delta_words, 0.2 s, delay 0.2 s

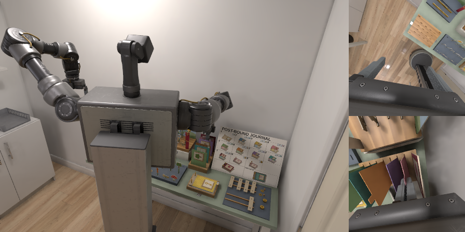R 260 853 1332, 0 100 0, 41 0 91, 3. L -557 506 1193, 0 100 0, 100 0 -8, 110. Base. Camera 1797, 1 45 89, 100 -3 0

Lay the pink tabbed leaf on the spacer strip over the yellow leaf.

R up 49 near 1 tipaway 0 close 3 L right 0 B500500500
